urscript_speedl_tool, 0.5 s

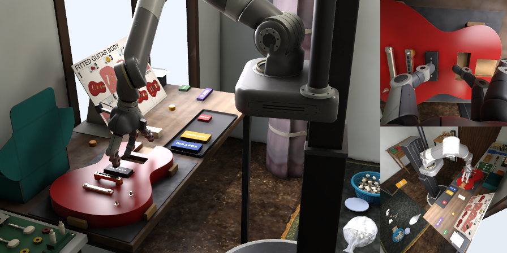R -230 768 1348, -18 98 9, 42 0 91, 41, tips 0 -33 176, 30 124 157, 0 31 178, -30 124 157. Base. Camera 855, -1 45 89, 100 3 0

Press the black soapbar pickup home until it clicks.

speedl(in_tool([-0.006, 0.002, 0.036, 0.00, 0.00, 0.00]), a=5)
rq_move(185)
set_thumb([0.000, 0.000, 0.000])
set_index([0.000, 0.000, -0.002])
set_middle([0.000, 0.000, 0.000])
set_ring([0.000, 0.000, 0.000])
set_base([0.000, 0.000, 0.000])
